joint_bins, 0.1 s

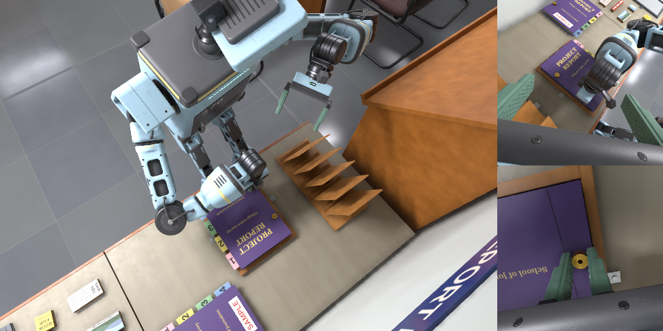R joints 71 30 -75 121 -122 102 -89, 345 -94 51, 0 -1 -100, 13 99 -1, 19. L joints 108 48 -59 129 -80 64 17, 383 56 401, 20 -74 -65, -94 -34 8, 110. Torso joints 458. Base. Camera 672 -401 1195, -32 28 -90, 69 72 -2

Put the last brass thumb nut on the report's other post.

122 126 135 128 124 133 169 34 128 128 128 128 128 128 128 255 128 128 128 128
